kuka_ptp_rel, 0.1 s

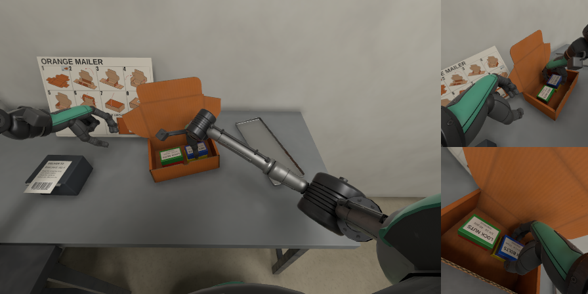R joints 38 16 -45 84 11 -71 42, 566 -59 902, 1 0 -100, 100 3 1, 56, tips 14 12 125, 24 82 125, 6 82 125, -10 40 59, -21 39 54. L joints 41 53 -39 97 82 -50 1, 544 173 1040, 2 -39 -92, -87 45 -21, 32, tips 15 -23 125, 24 -70 125, 6 -71 125, -10 -40 66, -22 -39 59. Torso joints 358. Base. Head -16 46. Camera 91 -22 1415, 65 -19 -74, -27 -96 1

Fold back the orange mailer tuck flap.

R: PTP_REL {A1 0.85, A2 0.14, A3 0.67, A4 1.44, A5 0.76, A6 -2.08, A7 -0.54}
R: GRIP(56.1)
L: GRIP(31.6)
